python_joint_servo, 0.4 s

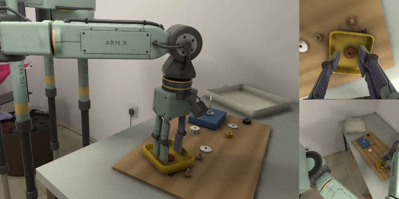R joints 68 97 -86 110 98 -92 -118, 682 -100 42, 0 0 -100, -33 -94 0, 41. Torso joints 591. Base. Camera 917 -552 348, -52 78 -35, 82 58 7
arm.servo_j([1.183, 1.684, -1.498, 1.921, 1.703, -1.601, -2.063])
arm.gripper.move(0.041)
torso.move(0.591)
base.move(0.000, 0.000, 0.000)

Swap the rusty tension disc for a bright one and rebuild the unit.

arm.servo_j([1.065, 1.758, -1.474, 1.851, 1.778, -1.611, -1.815])
arm.gripper.move(0.044)
torso.move(0.590)
